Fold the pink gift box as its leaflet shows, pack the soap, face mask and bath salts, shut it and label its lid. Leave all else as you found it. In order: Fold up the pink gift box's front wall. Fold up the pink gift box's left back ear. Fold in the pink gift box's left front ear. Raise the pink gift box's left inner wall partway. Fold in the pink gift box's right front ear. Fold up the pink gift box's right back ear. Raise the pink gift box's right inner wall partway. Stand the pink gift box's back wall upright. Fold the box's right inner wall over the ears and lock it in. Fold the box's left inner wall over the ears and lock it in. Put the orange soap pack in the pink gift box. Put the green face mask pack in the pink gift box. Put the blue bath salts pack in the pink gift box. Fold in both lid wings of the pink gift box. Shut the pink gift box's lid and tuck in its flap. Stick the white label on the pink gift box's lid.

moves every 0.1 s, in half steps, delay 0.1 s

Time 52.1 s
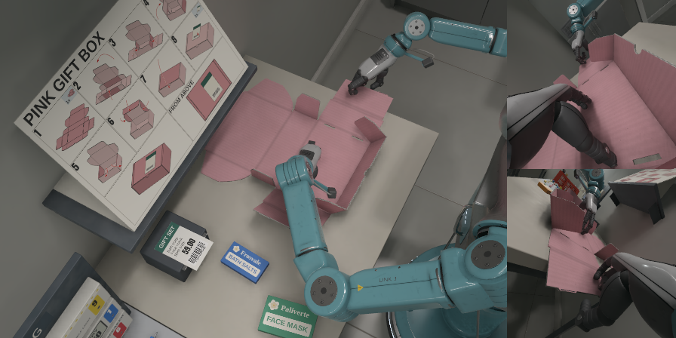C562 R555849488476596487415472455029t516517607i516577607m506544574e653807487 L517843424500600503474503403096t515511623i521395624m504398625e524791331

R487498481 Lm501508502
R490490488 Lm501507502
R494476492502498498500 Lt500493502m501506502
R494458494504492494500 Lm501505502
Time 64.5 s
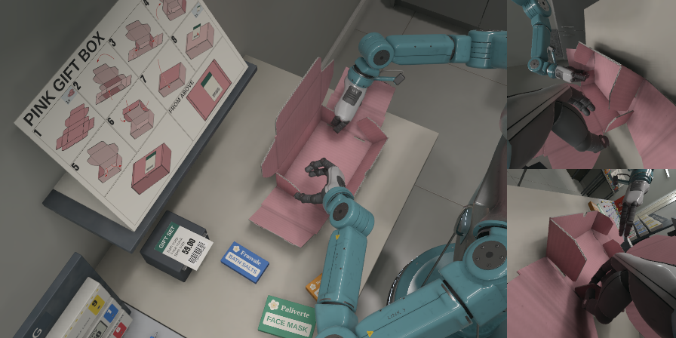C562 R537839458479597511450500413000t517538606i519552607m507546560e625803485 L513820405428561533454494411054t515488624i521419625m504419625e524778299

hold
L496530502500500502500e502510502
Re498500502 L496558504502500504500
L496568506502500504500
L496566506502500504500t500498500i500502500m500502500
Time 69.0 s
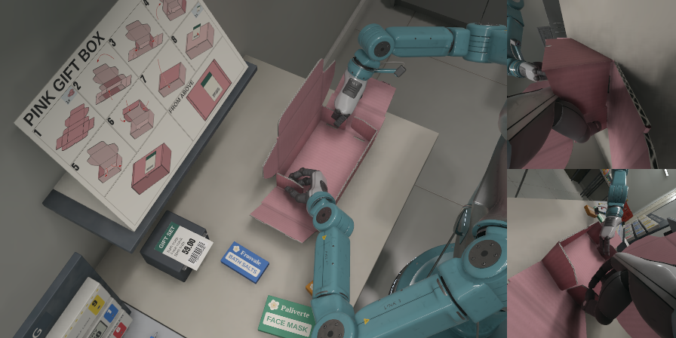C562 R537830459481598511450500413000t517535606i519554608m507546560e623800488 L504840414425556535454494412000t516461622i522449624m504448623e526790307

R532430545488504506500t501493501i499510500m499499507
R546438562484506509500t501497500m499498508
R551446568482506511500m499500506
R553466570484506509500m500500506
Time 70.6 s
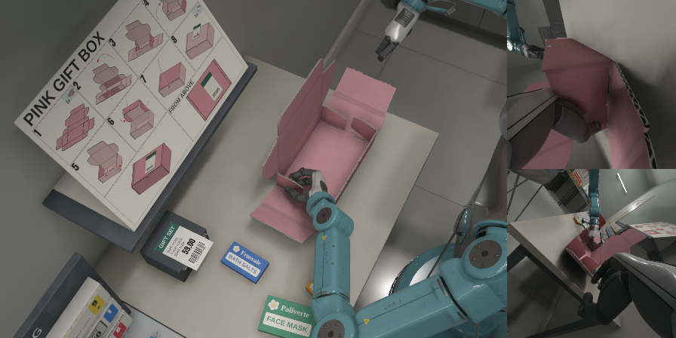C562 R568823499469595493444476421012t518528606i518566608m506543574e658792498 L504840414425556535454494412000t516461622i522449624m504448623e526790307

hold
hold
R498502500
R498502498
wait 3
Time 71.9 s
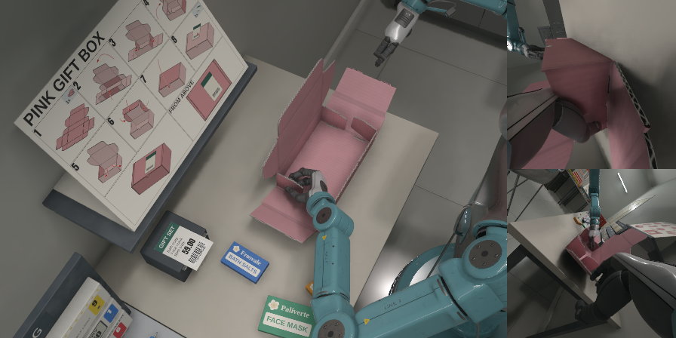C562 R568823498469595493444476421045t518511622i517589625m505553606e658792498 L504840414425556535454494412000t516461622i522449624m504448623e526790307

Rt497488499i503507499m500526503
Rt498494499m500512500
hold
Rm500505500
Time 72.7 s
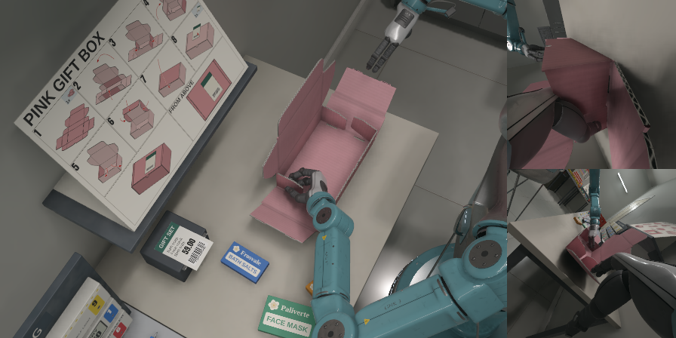C562 R568824498469595493444476421096t515488623i521604625m504605626e658792497 L504840414425556536453494412000t516461622i522449624m504448623e526790307

R477522469496500504500t500503501m500500499 L494516498504498508500t503474487
R468490451498500506500t500508501i500498500m500497500 L494514498504498510500
R464464445502502506500t500518502i500492502m500495500 L494516496504500508500
R460456438504502506500t500525502i500487503m501494501 L496516498
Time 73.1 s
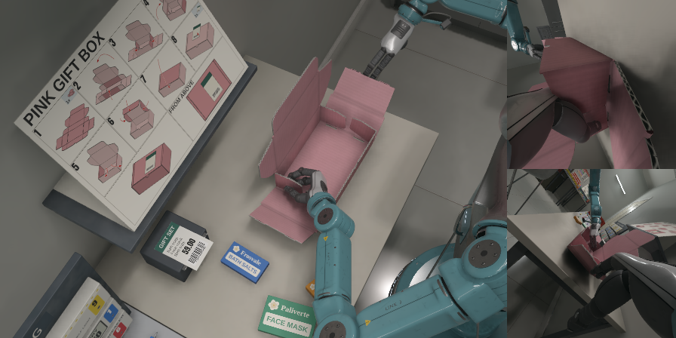C562 R564828494466594491444472422090t516495625i521600626m503600625e657796495 L504839414423554536454494411000t517461622i522449623m504449623e527791307

R454454434506502506500t501525499i500487501m501494500
R451462428506502506500t500512499i500493500m501497500
R445470420504504508500i500497499m500497500
R443482416504504510500t499486499i500502497m500492500
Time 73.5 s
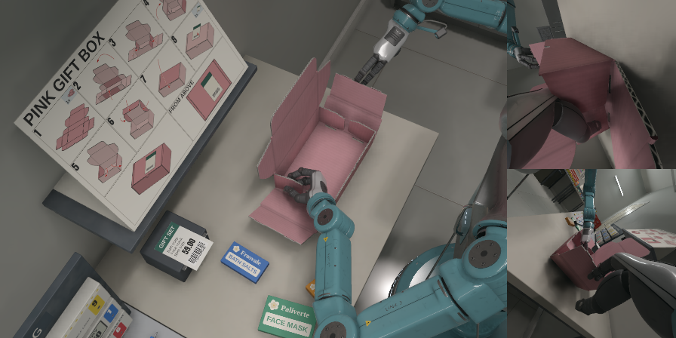C562 R556818480460592494444471422051t516522626i521584628m504593625e653797495 L504839414424553536454494412000t517461622i522449624m504449623e527791307

R445492420506504510500t499481499i500507497m500497500
R451506428506504510500t499485499i500505498m500497500
R454524434506504512500t500488499i500509499m500506500
R462540447506504512500m500506500
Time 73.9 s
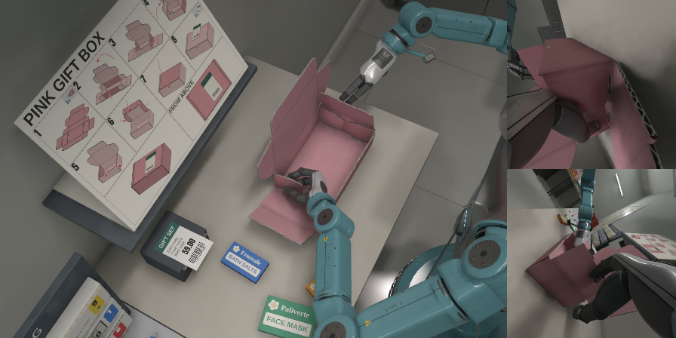C562 R545816463453588499444469423066t515506625i521588625m504588625e645803491 L504839414424553536454494412000t517461622i522449624m504449623e527791307

R470554457504502512500i500509500m500506500
R479558469504504512500t500499500i501505500m500501500
R485552481506504512500i501503500
R488542494508502510500t500504500i501497500m500496500
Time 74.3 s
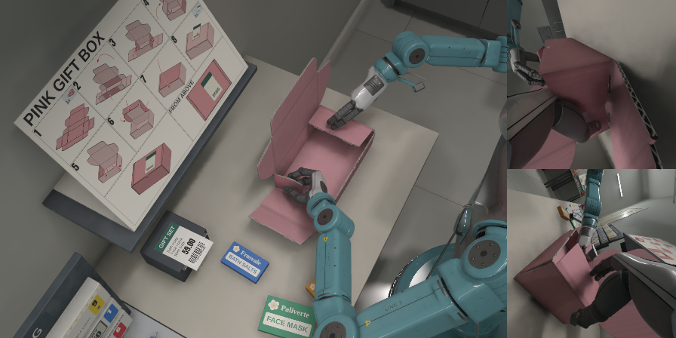C562 R538825454445584503445466423079t515500624i520595626m504593625e643810483 L504839414424553536454494412000t517461622i522449624m504449623e527791307

R488532500510500506500i500496500m500496500
R486524503512500500500t500505500i500495500m500495500
R484516507514498499500t500505500i500495500m500495500
R486512507516496497500t500505500i500501500m500495500
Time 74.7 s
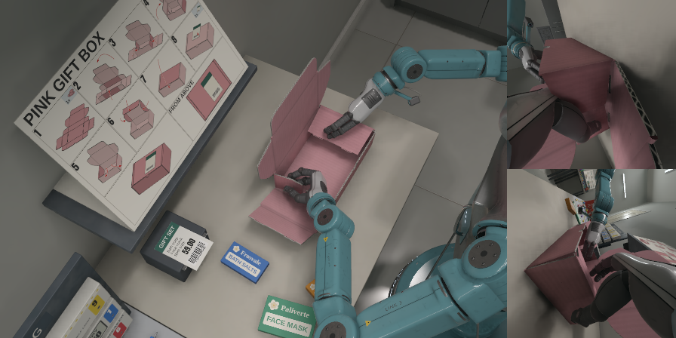C562 R536832453441580508446469422072t515504624i521592625m504589626e644813480 L504839414424553536454494412000t517461622i522449624m504449623e527791307

R492514506518498495500t500505500i500501500m500495500
R494512506518500495500t500504500i500502500m500495500
R498510504520500495500t500504500m500495500
R498508504522500493500t500504500m500500499
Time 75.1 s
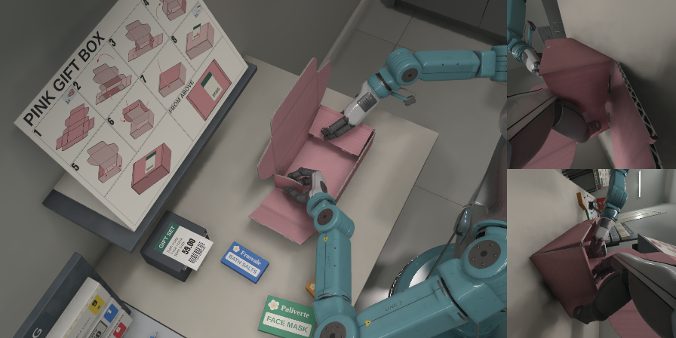C562 R534834455443580517447480417064t515510624i521593625m504584626e640812480 L504839414424553536454494412000t517461622i522449624m504449623e527791307

R500508502524502493500t500504500
R500508502522502493500t500504500m500501500
R500508502520500493500t500504500
R500508504520500493500
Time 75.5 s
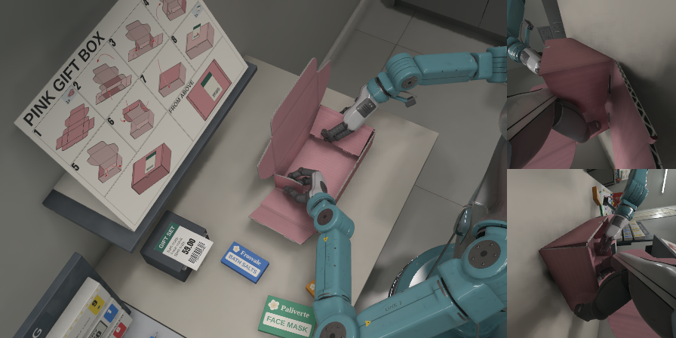C562 R534835455446578531446496416060t515514624i521593625m504584625e638812480 L504839414424553536454494412000t517461622i522449624m504449623e527791307

R500508504520500495500t500503500
R500506502518500495500t500503500
R500506502516500495500
R500506504514500497500t500507500
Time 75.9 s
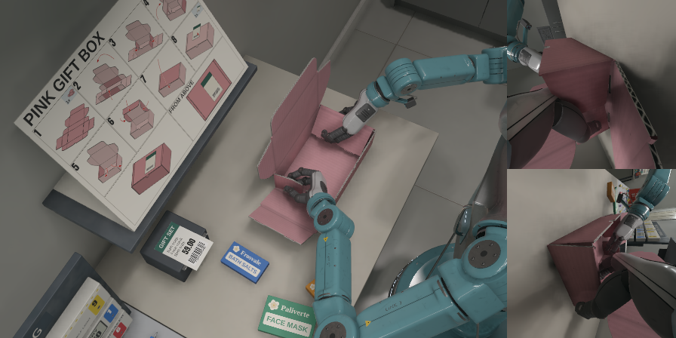C562 R535836456449575542446510416057t515517624i521593625m504584625e635812479 L504839414424553536454494412000t517461622i522449624m504449623e527791307

R502506504514500497500t500502500i500496501m500498500
R502506504510500498500t500503499i500494500
R502506506504500502500t500502499i500493500m500496499
R502506506498498506500t500503499
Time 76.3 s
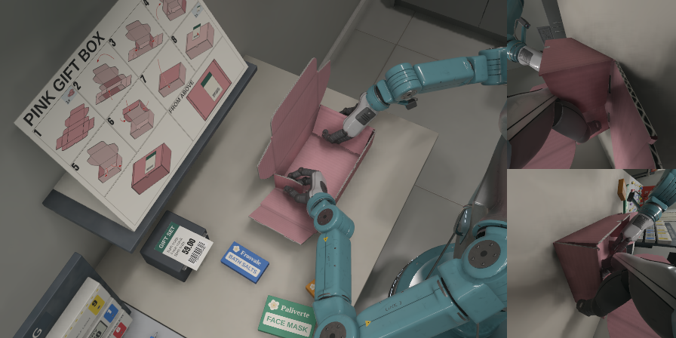C562 R535837457450572549447519418051t516521624i521592625m504583625e634812479 L504839414424553536454494412000t517461622i522449624m504449623e527791307

R502504508494498508500i500494501m500497500
R504504508492500508500t500502500m500497500
R504504508494500508500t500502500
R502502508494500508500i500496500
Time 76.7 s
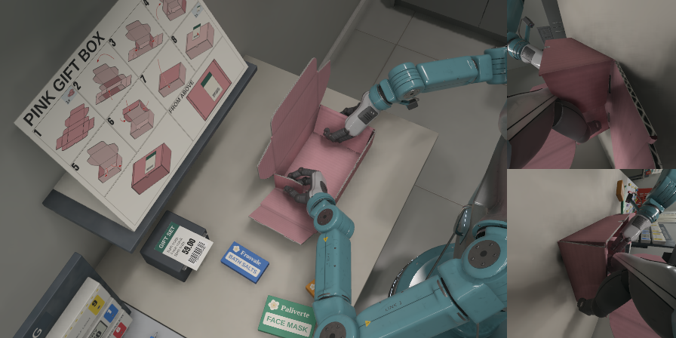C562 R536838458447571546447514417046t516524623i521588626m504580625e638812480 L504839414424553536454494412000t517461622i522449624m504449623e527791307

R502502508492500508500i500496500
R502500508490500510500t500501500
R502498506488500510500t500501500i500496500m500497500
R500498504488500510500t500502500
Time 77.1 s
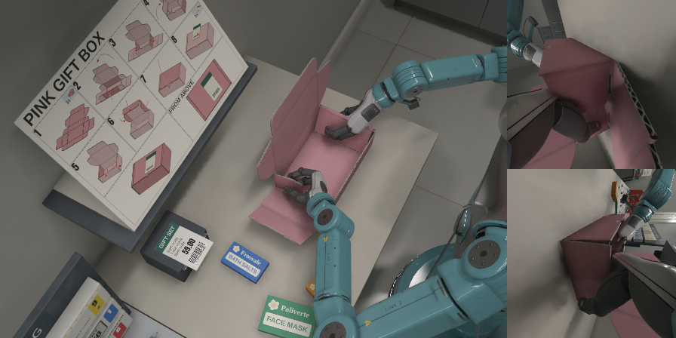C562 R536838459442570542446506416043t516525623i521587626m504580625e642812481 L504839414424553536454494412000t517461622i522449624m504449623e527791307

R500498504488500510500t500503500i500495500m500496500
R500498504488500510500t500504499i500495499m500496499
R500498504488500510500t500505499i500494499m500495499e518502497
R500498504490500508500t500506499i500494500m500494499
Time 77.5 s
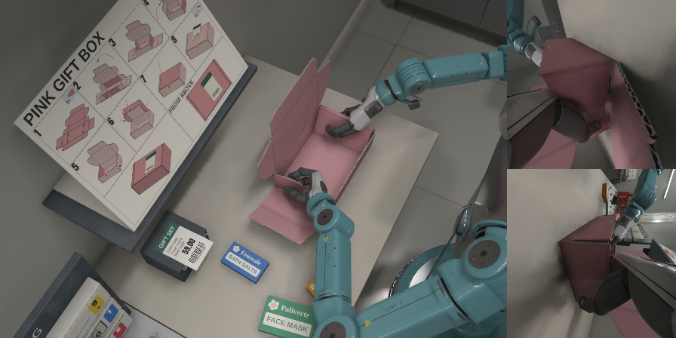C562 R537837459438570535446494416038t516528623i521584626m504579625e646812481 L504839414424553536454494412000t517461622i522449624m504449623e527791307

R500498504494500506500t500506499i500494500m500494499
Rt500506499i500493500m500494499
Rt500506498i500492499m500493499
Rt500506498i500492499m500493499
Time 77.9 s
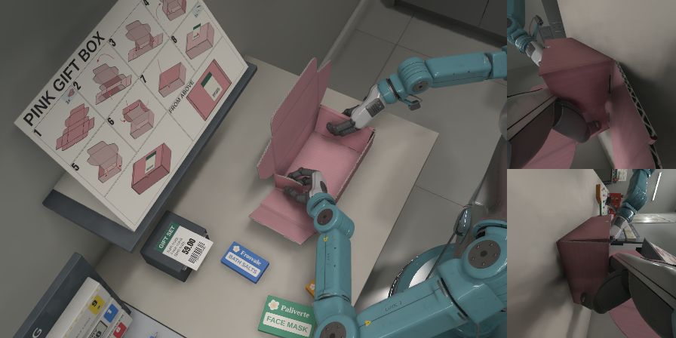C562 R537837459435569532447488416028t516535622i521579625m504575625e648812481 L504839414424553536454494412000t517461622i522449624m504449623e527791307

Rt500506499i500492499m500493499
Rt501506499i500492499m500493499
Rt501507499i500492499m500493499
Rt501508497i500492498m500492498
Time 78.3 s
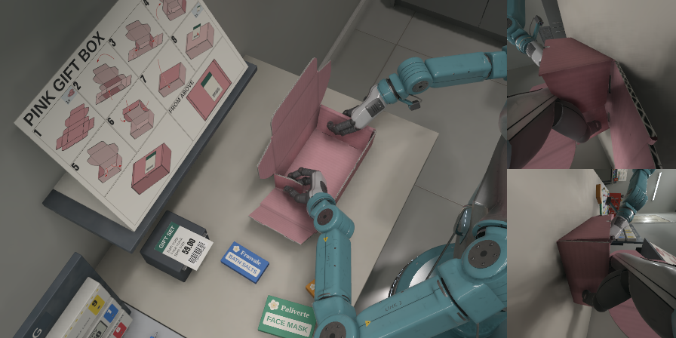C562 R537837459435569532447488416017t516540621i521573625m504571625e648812481 L504839414424553536454494412000t517461622i522449624m504449623e527791307

Rt500504499i500496500m500496499
Rt500499500i500501500m500501500
R498498502i500502500m500502500
Rt500498500i500502500m500502500
R498500502t500498500i500501500m500502500
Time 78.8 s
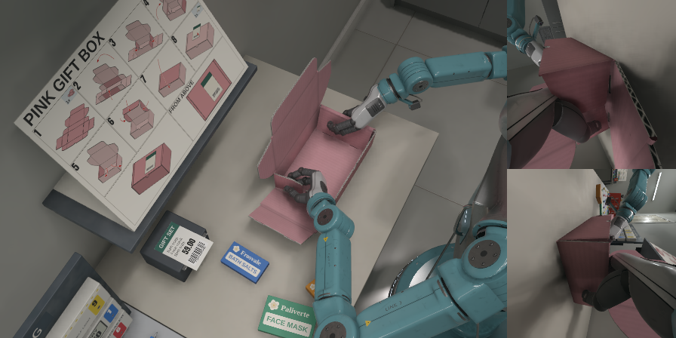C562 R537837459435569532447488416020t516539622i521575625m504572625e648812481 L504839414424553536454494412000t517461622i522449624m504449623e527791307

hold
hold
Rm500499499
hold
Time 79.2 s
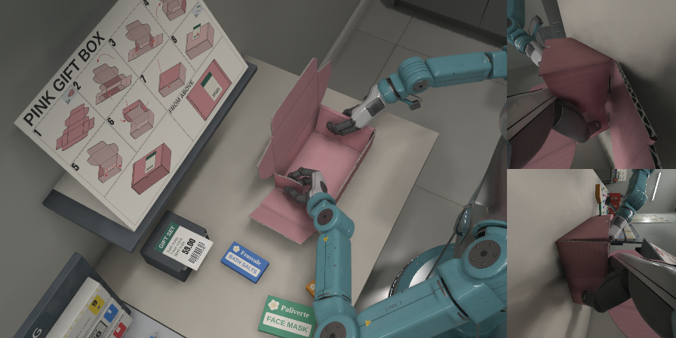C562 R537836459435569532447488416024t516538621i521578625m504575625e648812481 L504839414424553536454494412000t517461622i522449624m504449623e527791307

hold
R498500502i499498499
hold
R496500498506500494500i499497500m500498500
R492502492517502485500i500496500
R488504488523502477500
R489506486525500475500t500501500i500496500
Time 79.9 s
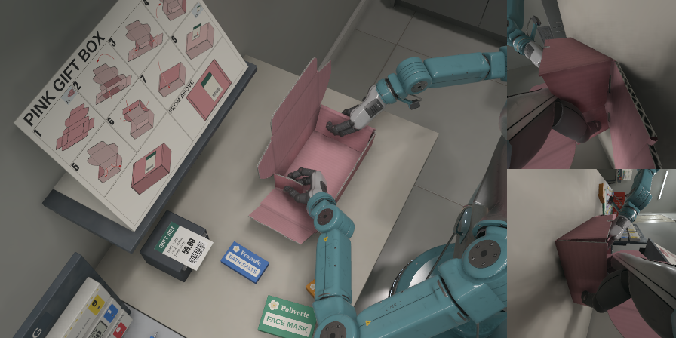C562 R536836459438570536446495416023t516537622i520577625m504573625e645812480 L504839414424553536454494412000t517461622i522449624m504449623e527791307

R487506485527500475500t500503499m500498500
R487508483527500473500t500505498
R489506486519500481500t500495501i501500500m500499500
R494506492504500496500t500502500i501498500
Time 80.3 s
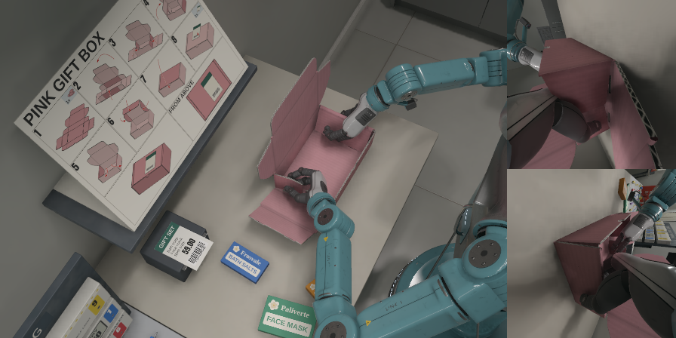C562 R535837457451571550447522418027t515531623i520574625m504571625e633813478 L504839414423553536454494412000t517461622i522449624m504449623e527791307

R500506498492500506500t501513497i501494499m500497499
R502506504488498510500t502526492i500487498m500494498
R502506504490498512500t504534486i500481495m500490497
R500508500490498512500t505532486i499482495
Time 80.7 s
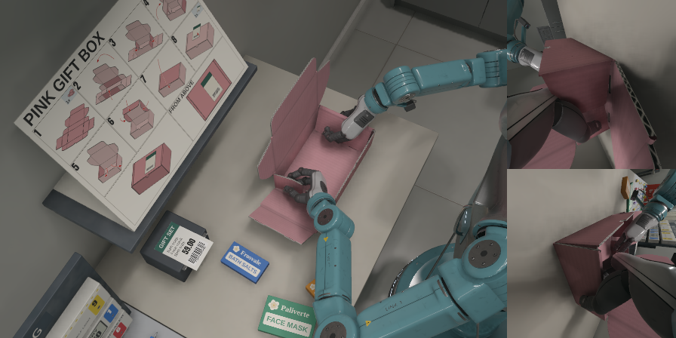C562 R535837457451571550447520418024t515531623i521571625m504569624e633813478 L504839414423553536454494411000t517461622i522449624m504449623e527791307

R500508498490498508500i499481495m500494499
Rt505528488i499483495
R498506496496498502500i500483495m501494498
R498506496496500504500t506526489i500485496m501496498
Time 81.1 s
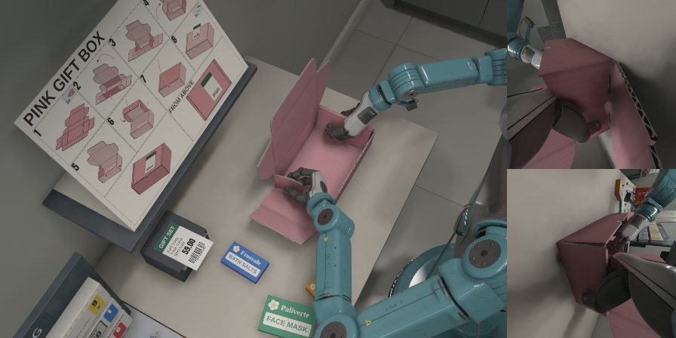C562 R535837458446571545446512417016t514535622i520568624m504565623e638813479 L504839414423553536454494411000t517461621i522449624m504449623e527791307

R498506498492500506500t506528487i500484495m501495498
R500506498488498508500t507530486i499483495m500493498
R500504498486498509500m500492498
R500504496486498511500
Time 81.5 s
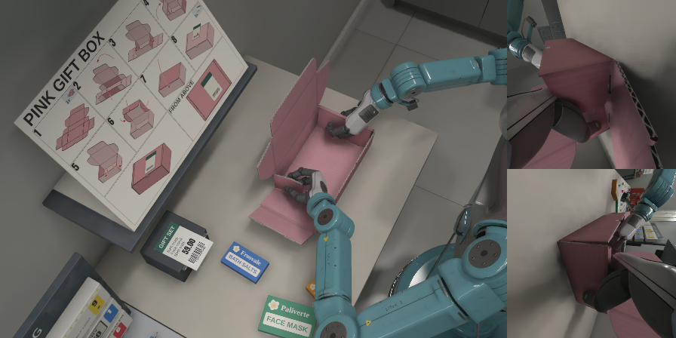C562 R535837458443571542446507416010t514539622i521565624m505563623e640813479 L504839414423553536454494411000t517461621i522449624m504449623e527791307

R500504496486498511500t507525487i500487495m500492497
R500502498486500511500t507525487m500491496
R500502498488500510500m500490496
R500502498490500508500
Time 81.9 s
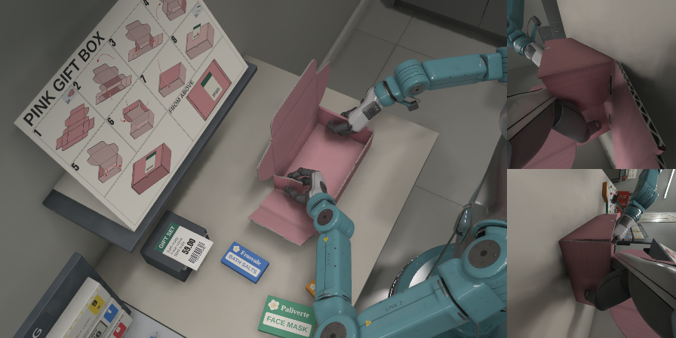C562 R536838459438570535446494416004t514543621i520561623m504562623e645812480 L504839414423553536454494411000t517460621i522448624m504450622e527791307

R500502498492500506500t508525488
hold
R498500498
hold
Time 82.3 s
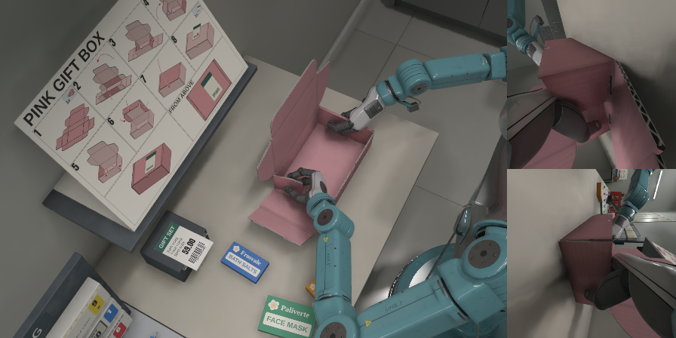C562 R536838459435569532446488417003t513544621i521561623m504563624e647812481 L504839414423553536454494411000t517460621i522448624m504450622e527791307

Rt509524487i500486495m501488494
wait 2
R496506496504498500500t508518492i499490497m500492497 Lt501481492i498515493m501503498
R494510494508496498500t508512495i499494498m499494497 Lt500487496i498511496m501501500
R492514494510496496500t508508497i499497499m499495498 Lt500491497i499508496m500499500
R490518494510498496500t507506498i499499499 Lt500494498i500507497m500499500
